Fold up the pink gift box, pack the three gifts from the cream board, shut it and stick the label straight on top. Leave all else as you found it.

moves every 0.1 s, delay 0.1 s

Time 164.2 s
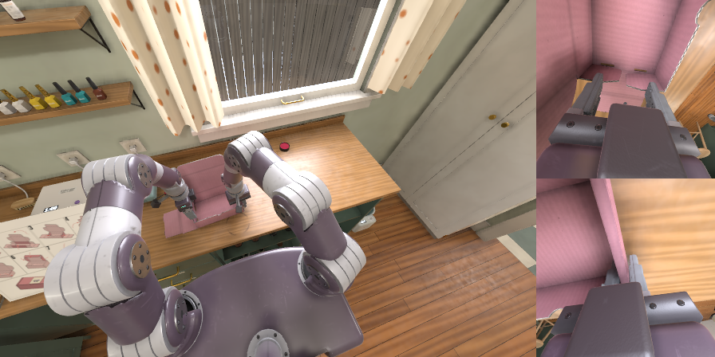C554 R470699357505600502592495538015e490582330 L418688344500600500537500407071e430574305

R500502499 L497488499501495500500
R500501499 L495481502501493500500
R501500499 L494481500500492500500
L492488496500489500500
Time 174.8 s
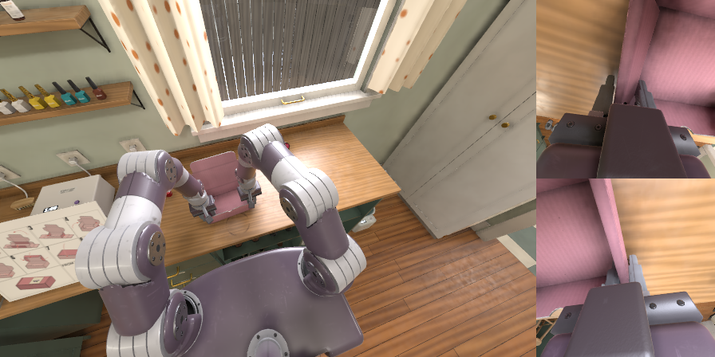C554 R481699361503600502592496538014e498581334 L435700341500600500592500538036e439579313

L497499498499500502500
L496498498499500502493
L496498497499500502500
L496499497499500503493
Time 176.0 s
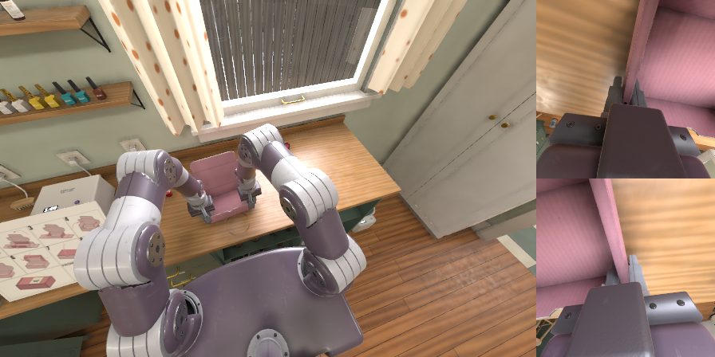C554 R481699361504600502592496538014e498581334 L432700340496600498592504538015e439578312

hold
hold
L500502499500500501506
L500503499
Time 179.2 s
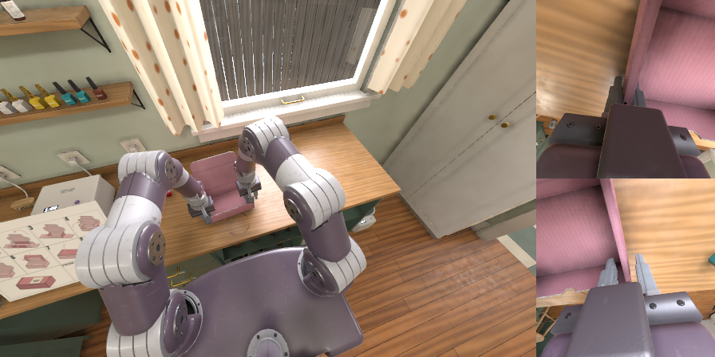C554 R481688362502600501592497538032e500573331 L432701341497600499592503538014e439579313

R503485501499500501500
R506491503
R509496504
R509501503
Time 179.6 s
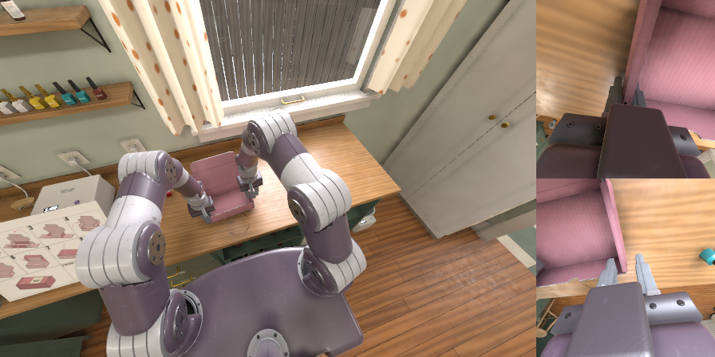C554 R483682363501600501592499538032e503568330 L432701340497600499592503538014e439579313

R506505501
R502507500
R501508500
R500507500
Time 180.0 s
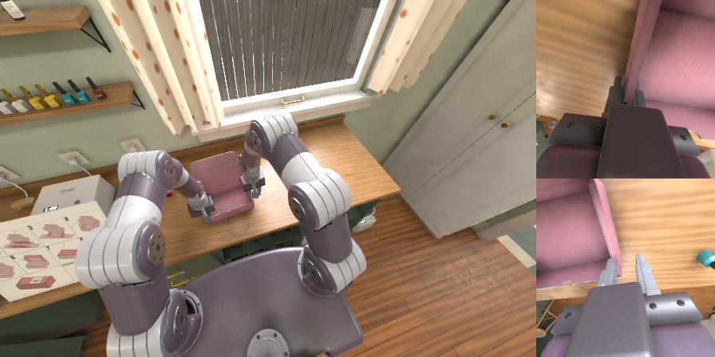C554 R485684363501600500592499538032e504569331 L432701340497600499592503538014e439579313

R501508500
R501510500
R501510500
hold
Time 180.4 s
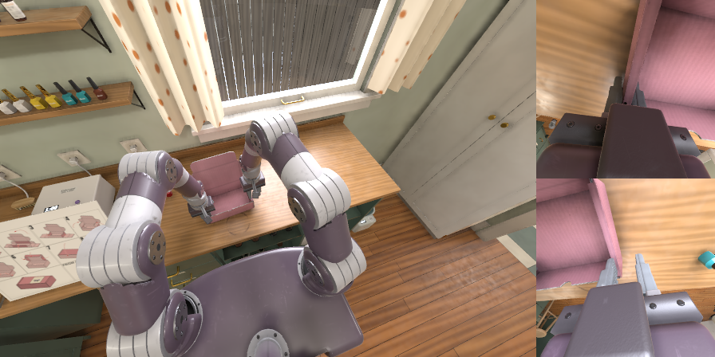C554 R484685364500600500592500538032e504570332 L432701341497600499592503538014e438580314

hold
R503501500
R504492501500500499500
R505486502499500501500
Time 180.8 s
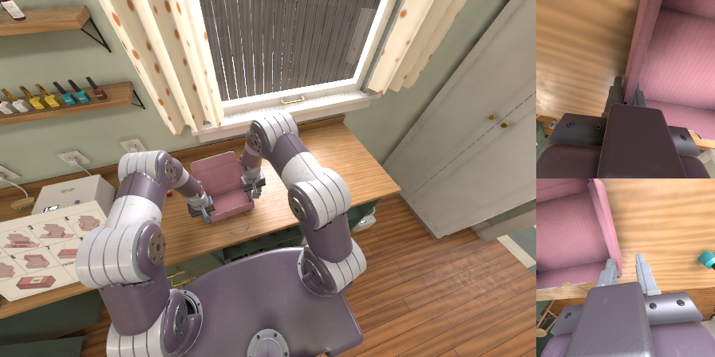C554 R485685363500600500592500538033e505569331 L433701341497600499592503538014e439579313

R507483503498500504500
R509486503496500509500
R510487506495501513500
R512488509496501516500
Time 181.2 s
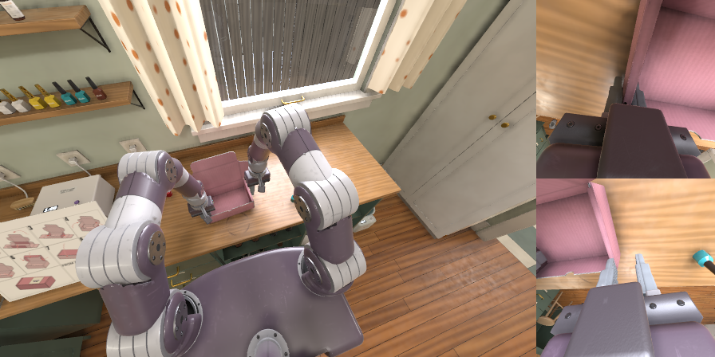C554 R488678365490599495592511538032e510565331 L432701341497600499592503538014e439579313

R511489510498501518500
R509490511501503517500
R508491513504504516500
R507493514506505515500
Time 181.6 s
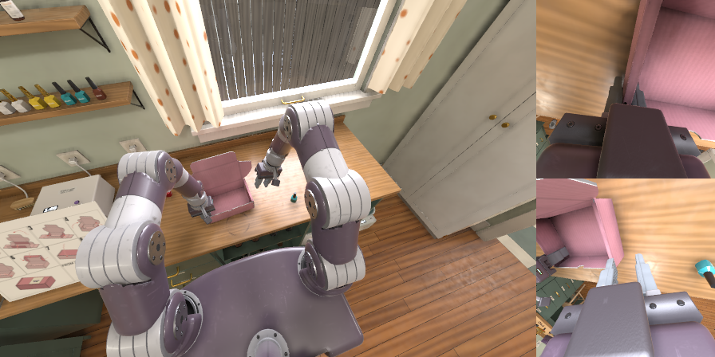C554 R492674370464593495587535535032e522564333 L432701340497600499593503538014e438579313

R506494515508506515500
R505494513509506514500
R504495511508505512500
R503497507504503507500
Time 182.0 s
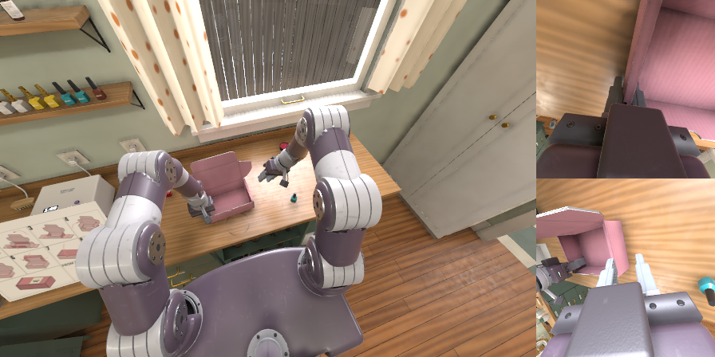C554 R495671376445583510580550533032e531566332 L432701341497600499592503538014e438579313

hold
hold
hold
R500499499501500500500
R499499500501501500468
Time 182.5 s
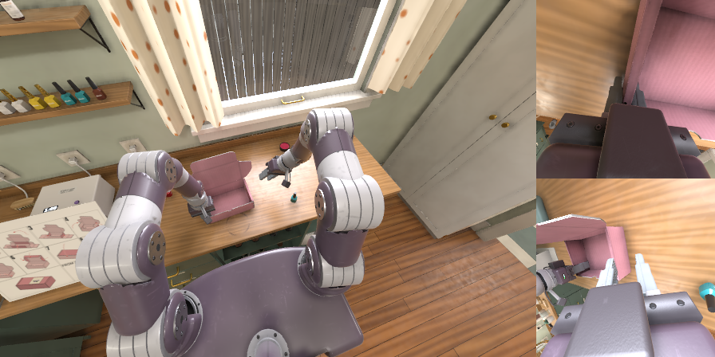C554 R496670378442580512579552533032e533567332 L432701340497600499592503538014e438579313

R496500508502502502500
R493500518504504504500
R490500527506505505500
R487499533508506506500
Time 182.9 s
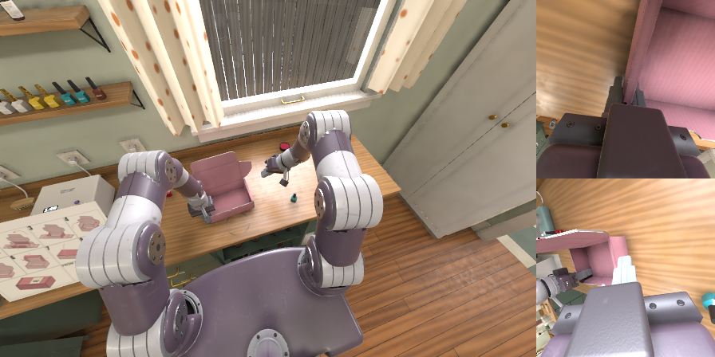C554 R493671384439577518578554532000e533569333 L432701340497600499592503538014e438579313

R487499531507506506500
R488499526506506505500
R485499519
R481499512502502501500
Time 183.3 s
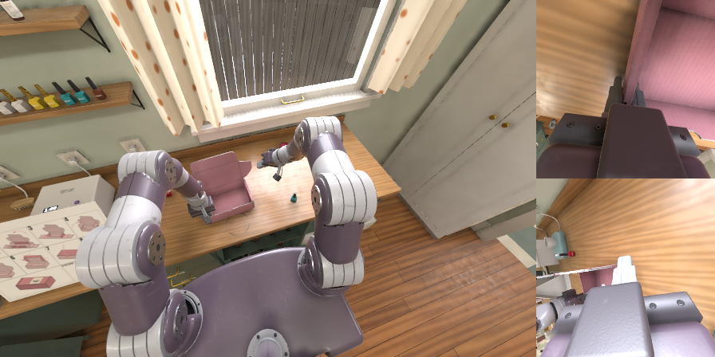C554 R488671396435570530576557530000e531575336 L432701340497600499592503538014e438579313

R480499504
R481499497
R485498493
R490499490
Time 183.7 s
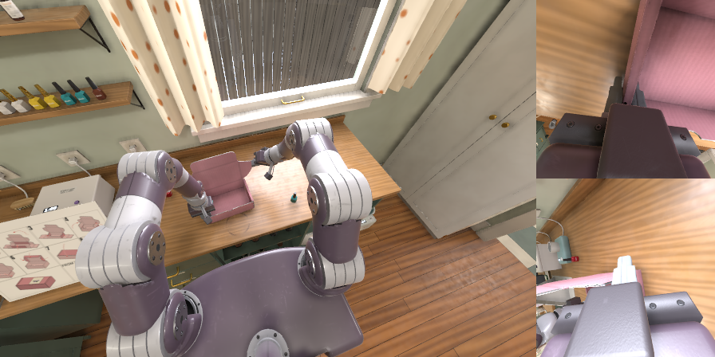C554 R479670398435570531576557530000e526577337 L432701340497600499592503538014e438579313

R497499485
R502500480
R504500477
R505500475
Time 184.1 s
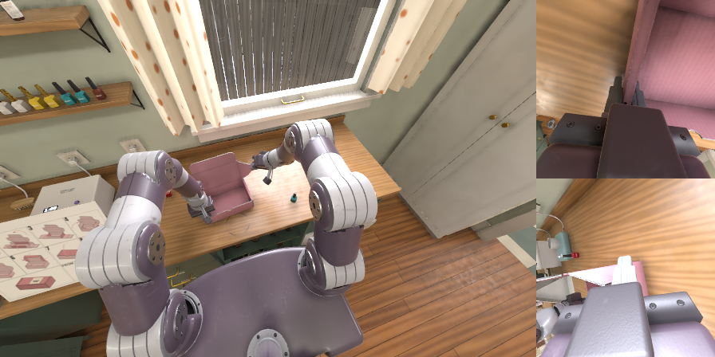C554 R480670390435569532576557530000e526575332 L432701340497600499592503539014e438579313

R503499473
R500499473e500493489
R494500476500499500500e496494490
R487500478e493497490
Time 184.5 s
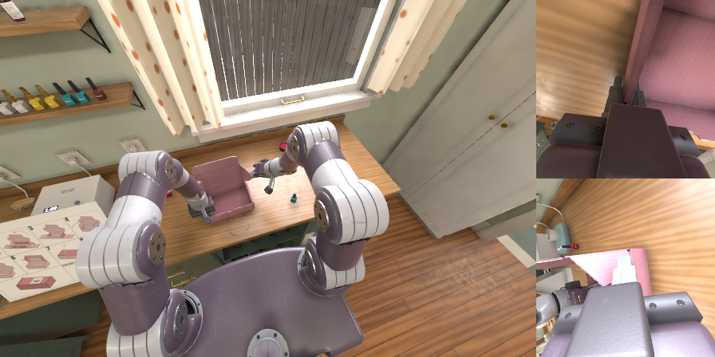C554 R480671381435569532576557530000e526573327 L432702340497600499593503537014e438580313

R482500480e490498490
R479499485e488498493
R477499493
R477499500
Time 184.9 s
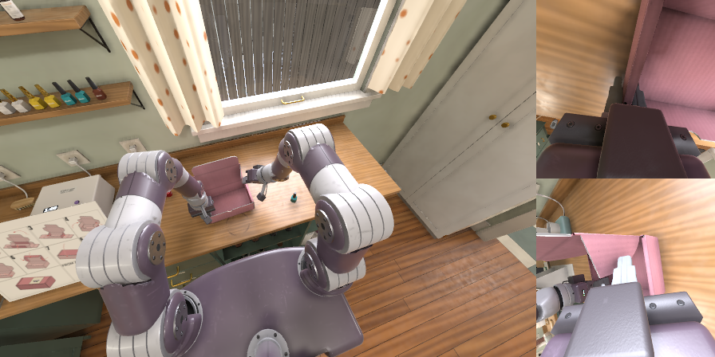C554 R472671374435569532576557531000e522571323 L432701340497600499593503537014e438579313

R479499506
R482500511
R485500514
R488499514
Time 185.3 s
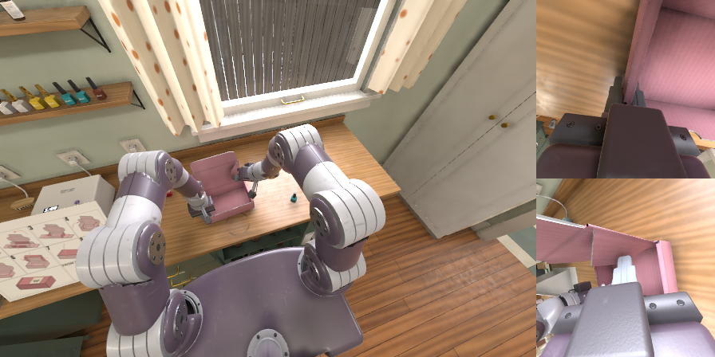C554 R463671378435569531576557531000e517573324 L432701340497600499592503538014e438579313

R494499509
hold
hold
hold
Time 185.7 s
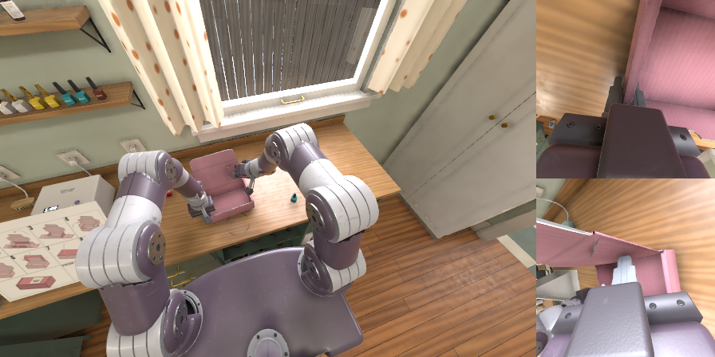C554 R461671381435569531576557531000e515574327 L432701340497600499592503538014e438579313

hold
R504499492501497498500
R509498482501494496500
R513498474501491494500
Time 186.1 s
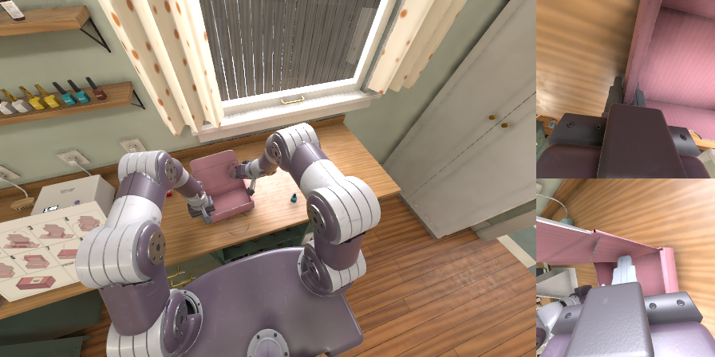C554 R463670378435570530576556533000e516573326 L432701340497600499592503538014e438579313

R514498470502489493500
R515498472502488493500
R514499478502487494500
R515501485502486494500
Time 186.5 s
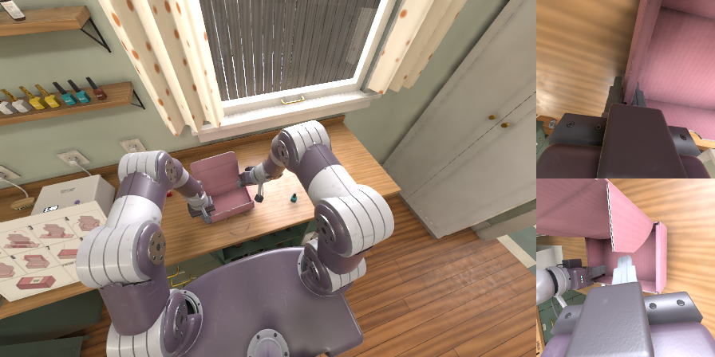C554 R469669367439576523575547547000e519568321 L432701341497600499592503538014e438580313

R516501492503485494500
R516502497504484494500
R516503500504483494500
R516503501503483494500
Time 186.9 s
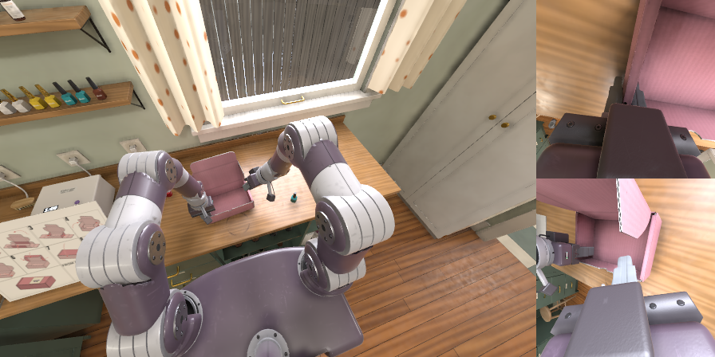C554 R476671364442580513565537566000e522566322 L432701340497600499592503538014e438580313

R516503503504484495500
R516503503504484495500
R516503503504484495500
R515503504504485495500
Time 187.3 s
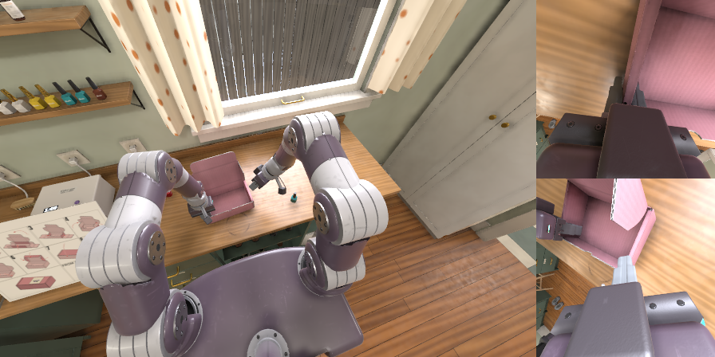C554 R483672365446584504549528583000e524566326 L432701340497600499592503538014e438579313

R512502503503488495500
R507501501502493497500
hold
hold
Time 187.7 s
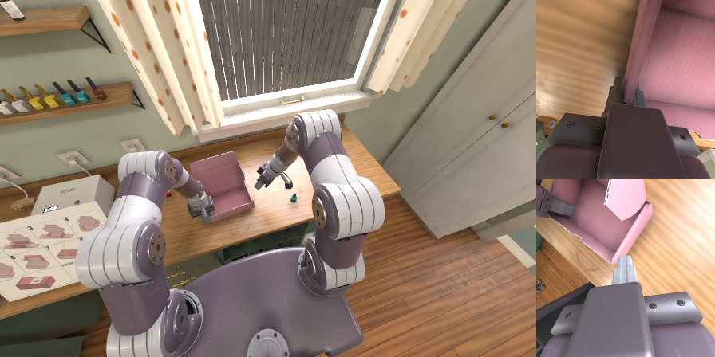C554 R488673367450587499537522590000e526566329 L432701340497600499592503538014e438579313

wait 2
R500499499
hold
R500499499
hold
R500499499
hold
R500500499500499500540
R498502501502494499540
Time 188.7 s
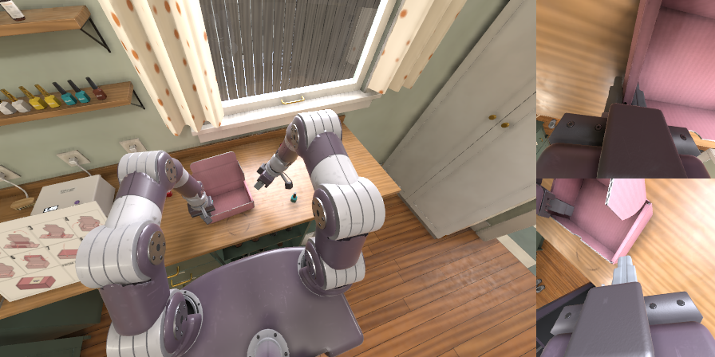C554 R488673366450587500538522590000e526566329 L432701340497600499592503538014e438579313

R496504502503488499540
R496505503504484498540
R496505503505482498530
R495505503505482498500
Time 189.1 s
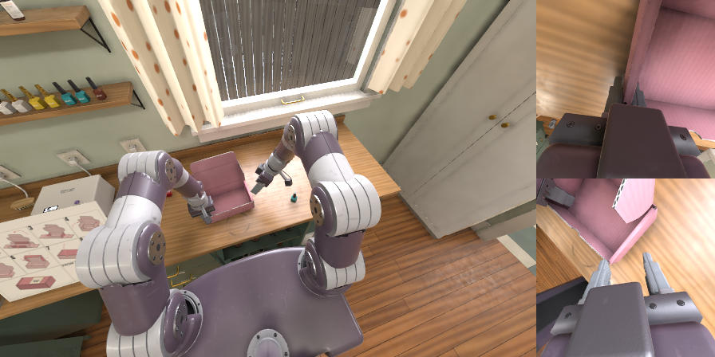C554 R487675367453588495523518596067e524569331 L432701340497600499592503538014e438579313

R495506504505483498500
R495506504505483498500
R496506504506482498500
R496506503506482499500
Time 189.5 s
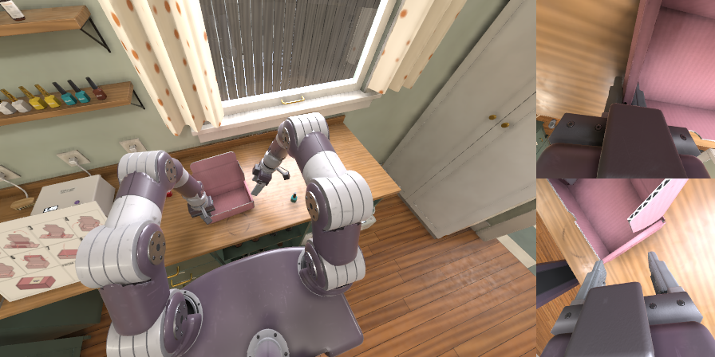C554 R484678369458590489496510599070e521572334 L432701340497600499592503538014e438579313

R495506503505483499500
R495506503505484498500
R495507503504486498500
R494509500503491499500
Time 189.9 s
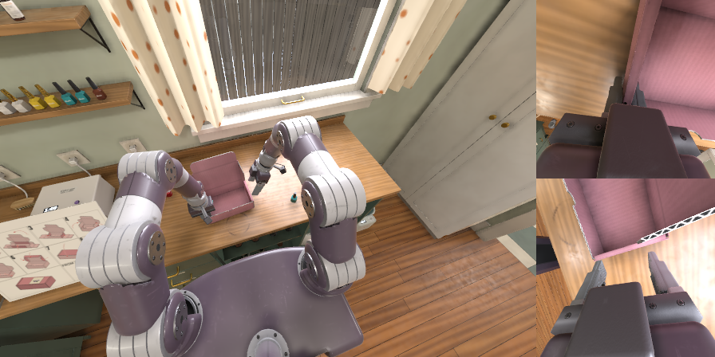C554 R482681371463592486470502595070e518576336 L432701340497600499592503538014e438579313

R494510498502496500500
R496509498501498500500
R499507499
R500507499
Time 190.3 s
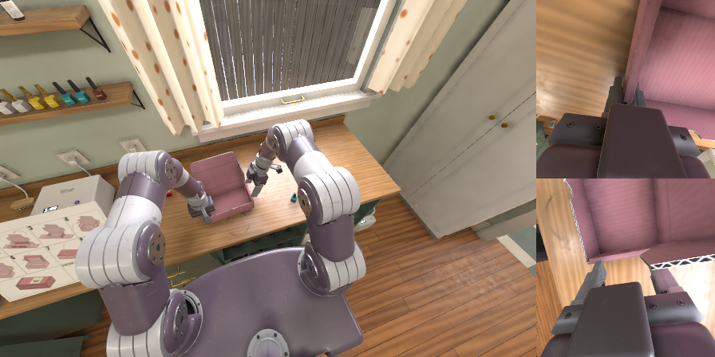C554 R480685371466593485461500592070e516580337 L432701340497600499592503538014e439579313

R500508499
hold
hold
L500500501500500500500
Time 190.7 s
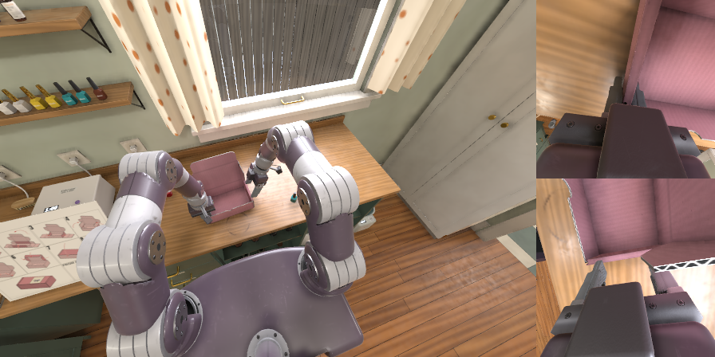C554 R480686372464592486461499592069e516581338 L432701341497600499592503538014e438580314

hold
hold
hold
L500500500500500500500
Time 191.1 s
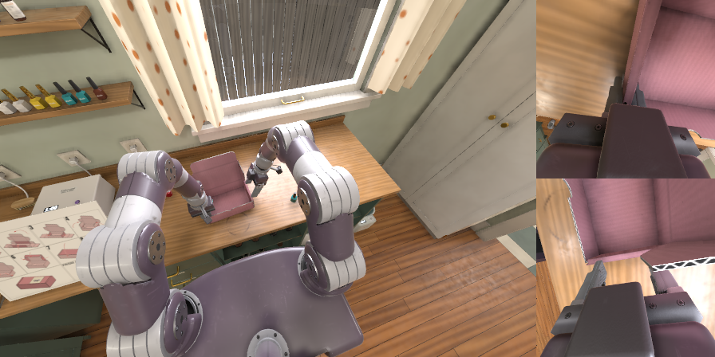C554 R480686372464592486461499592069e516581338 L433701341498600499592502538013e438580314

hold
hold
hold
L500500500500500501540
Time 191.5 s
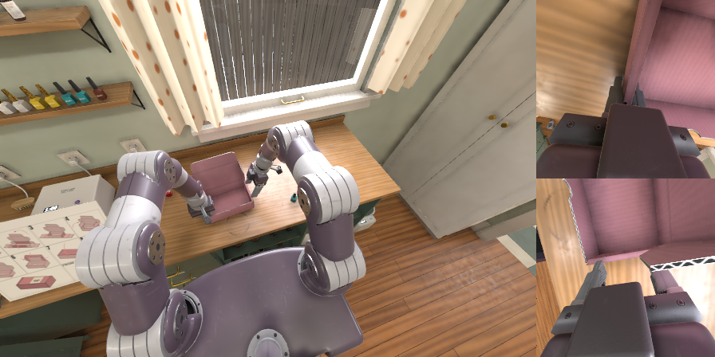C554 R480686372464592485461499592069e516580338 L433701341498600499592502538013e438580314

L500500500500500501540
L500500501500500500537
hold
hold
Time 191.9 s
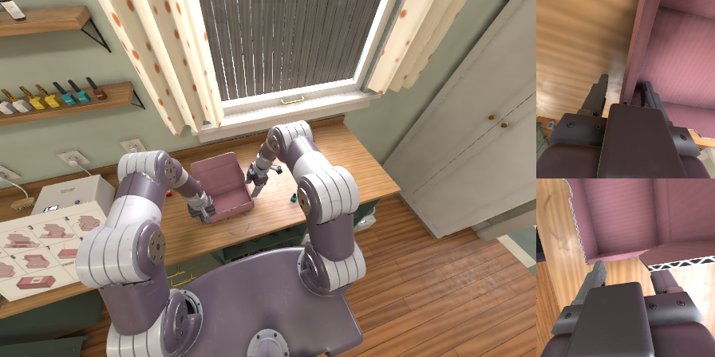C554 R480686372464592485461499592069e516580338 L433701341498600499592502538065e438580314

hold
hold
L499494499499500502500
L500486498
L501477499500500500500
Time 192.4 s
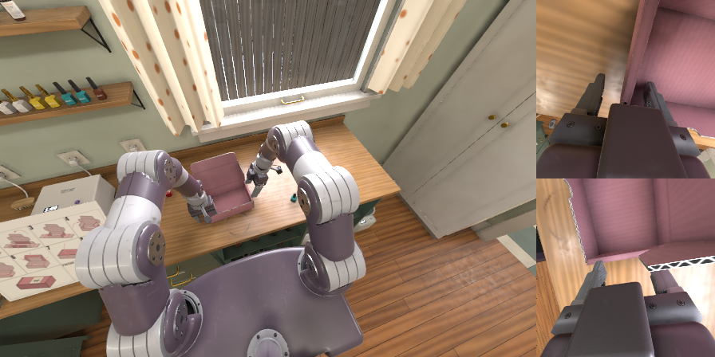C554 R480686372464592485461499592069e516580338 L432698341497600499592504538065e439577313

L502469500501500498500
L501469500
L500475500500500498500
L496483499
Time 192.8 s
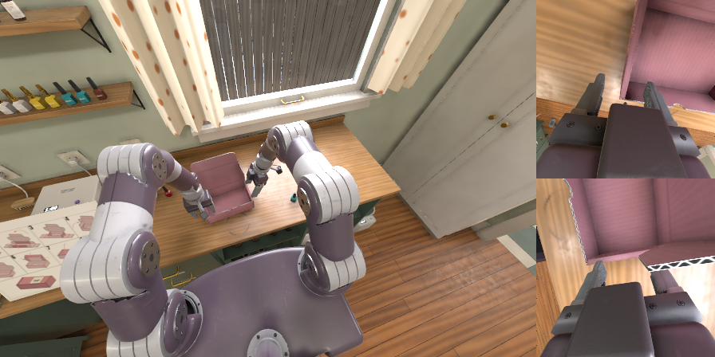C554 R480686372464592485461499592070e516581338 L433687341498600500592501538065e439569308

L490491497
L485497495
L483499493
L486502494
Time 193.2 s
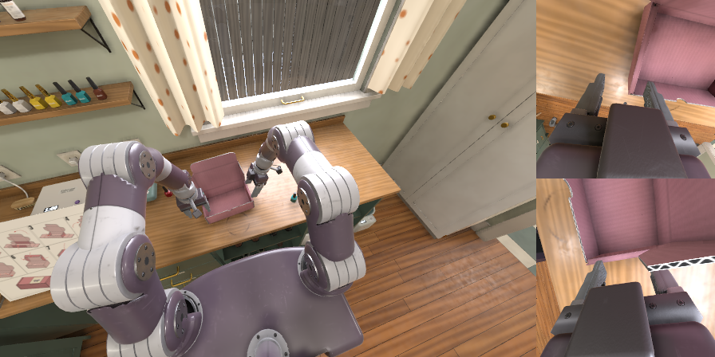C554 R480686372464592485461499592070e516581338 L428683339500600500592500538065e436565305

L492506497
L497508499500500500500
R501508499 L500508500
L500508500
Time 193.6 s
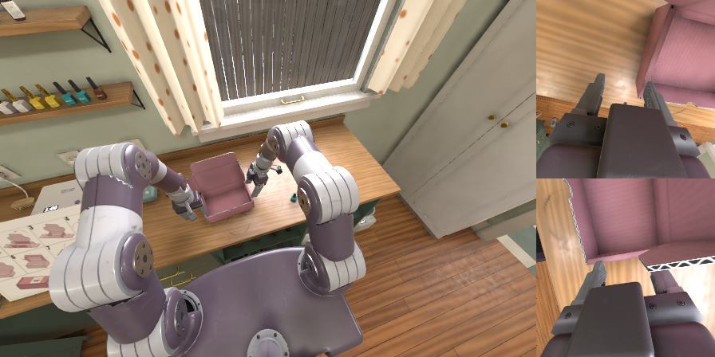C554 R480686372464592485461499592070e516581338 L425686338500600500592500538065e433567305

L500508501
L500509500
hold
L499508500
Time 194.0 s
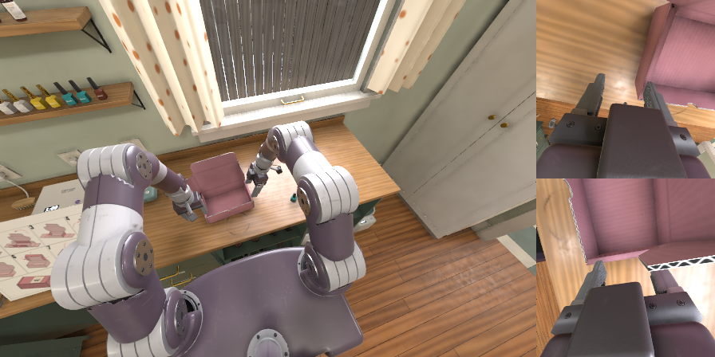C554 R480686372464592486461499592070e516581339 L425687338501600501592498538064e433568307

hold
hold
R501506499 L499506500
R503499500 L498498499
R506489501 L497488498499501502500
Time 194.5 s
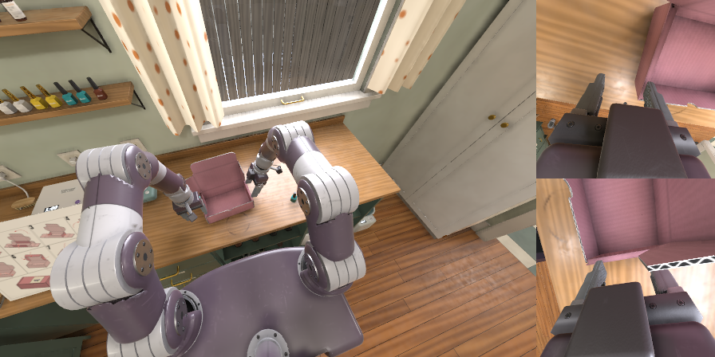C554 R480686372464592486461499592070e516581339 L425687338502600501592498538065e433568306

R508478500500501498500 L499479493500506502500
R511473495501501497500 L502476487500511501500
R515474486503500493500 L504481483500514501500
R518475480504500490500 L505486483500516501500
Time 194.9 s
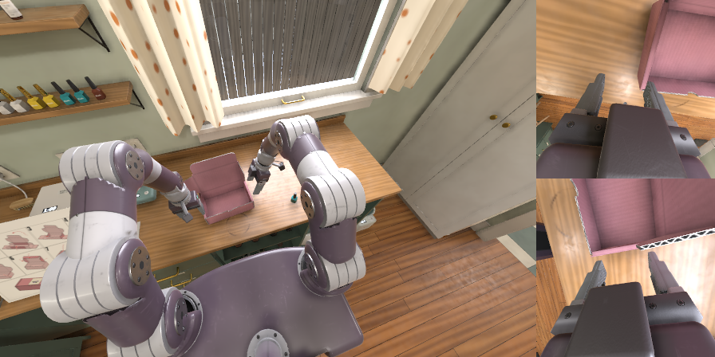C555 R483678370467593486462500592070e518573334 L425680334500600500595500530065e434561300

R521473475504500488500 L505489484499518500500
R524472471505499487500 L505489484499518500500
R526475466504499489500 L505489483500517500500
R528479462502500491500 L506488483500517500500
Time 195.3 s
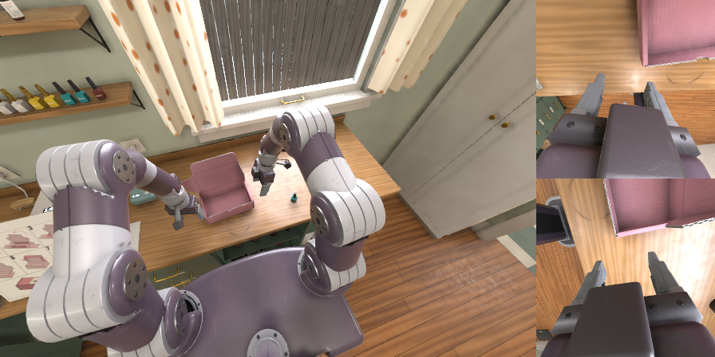C555 R494665359484599495462499592070e521555317 L428674327500600500600500501065e437554292

R529483461502500492500 L506488483499517500500
R529485461502500494500 L505488483499517500500
R528487462501500494500 L505489484500518500500
R526488464500500494500 L505489484500518500500
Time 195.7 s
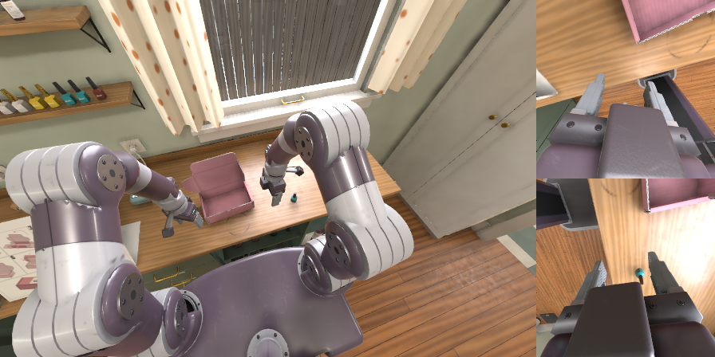C554 R505659345493600499462499592070e526548305 L429669321500600500597500477065e438550288

R521490470500500496500 L505489483499517500500
R516492478500500497500 L506488483499517500500
R509496487 L506488484500517500500
L505488485500517500500
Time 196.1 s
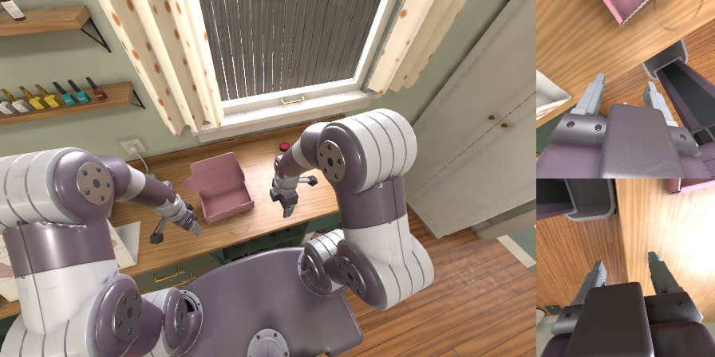C554 R514654332499600500462499592070e531543293 L432664314500600500588500452065e440545281

L505488485500518500500
L505489484500518500500
Re500501501 L505490485499516500500e504490487
Re500501500 L504490487499514500500e503490491
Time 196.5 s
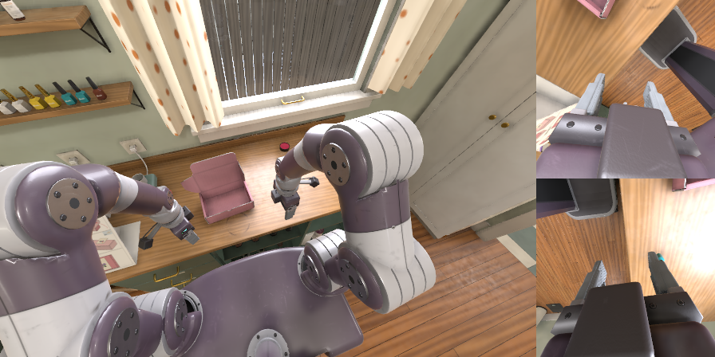C554 R515654331500600500462500592070e531542292 L434659307500600501571500430065e442541271

L503494492500508500500
L501499497500502500500
R500499500 L500500499
hold
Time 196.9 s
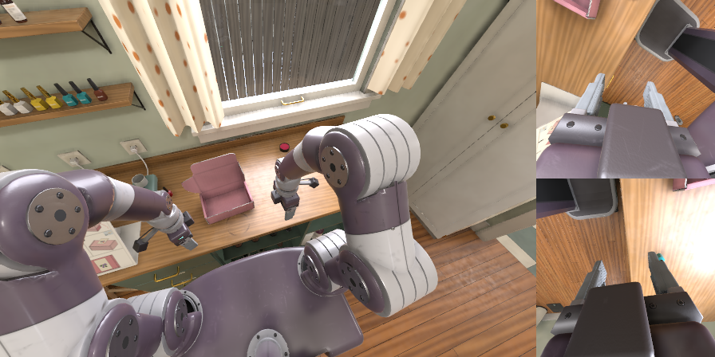C554 R515655331500600500462500592070e531544292 L435657304500600500561500421065e443540269

hold
B500503500
B500509500
B500515500
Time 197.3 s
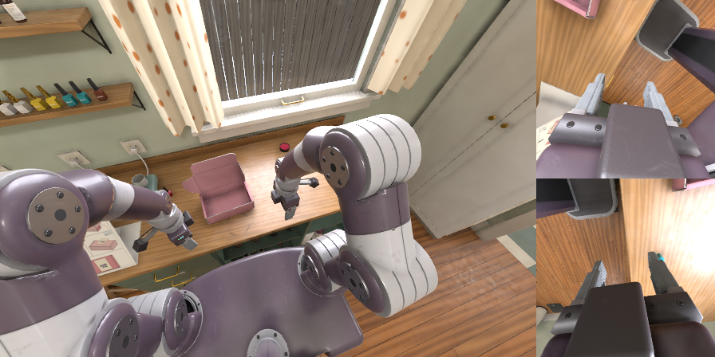C554 R515655331500600500462500592070e531543292 L435657304500600500561500421065e442540268

B500521500
B501527500
B501533500
B501539500
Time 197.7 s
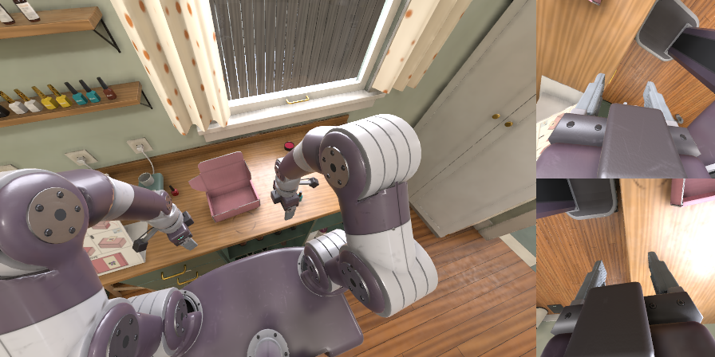C554 R514655331500600500462500592070e530543292 L435657304500600500561500421065e442540269

B500544500
B500549500
B501553500
B501558500
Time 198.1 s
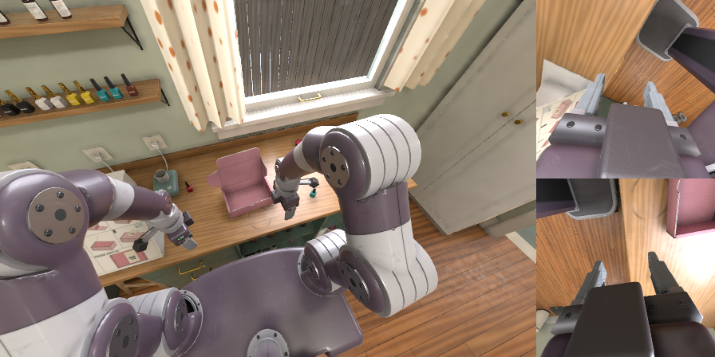C554 R515655331500600500462500592070e531543292 L435657303500600500561500421065e442540268

B501561500
B501565500
B501567500
B501569500
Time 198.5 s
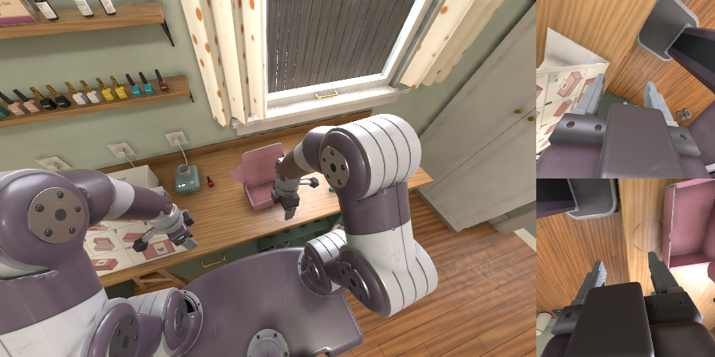C554 R515655331500600500462500592070e531543292 L435657304500600500561500421065e442540268

B501571500
B501571501
B501572501
B501572500
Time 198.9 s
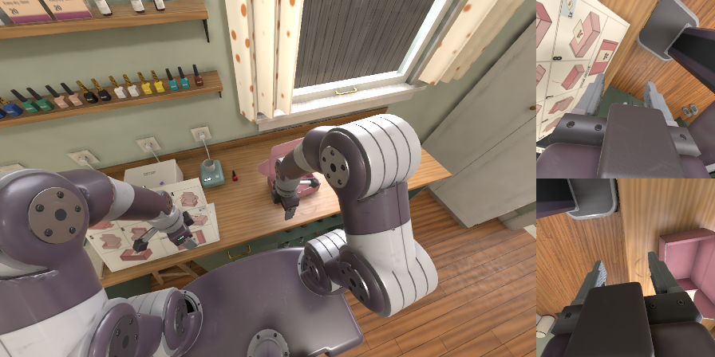C554 R515655331500600500462500592070e531543292 L435657304500600500561500421065e443540269

B501572500
B501571500
B501568500
B501565500
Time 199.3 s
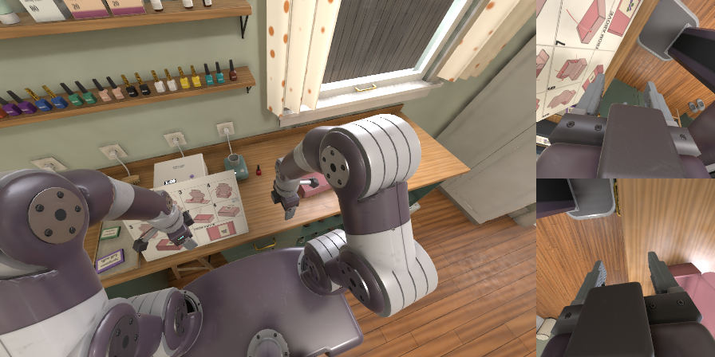C554 R515655331500600500462500592070e531543292 L435657304500600500561500421065e443540269

B501563500
B501561500
B501556500
B501552500
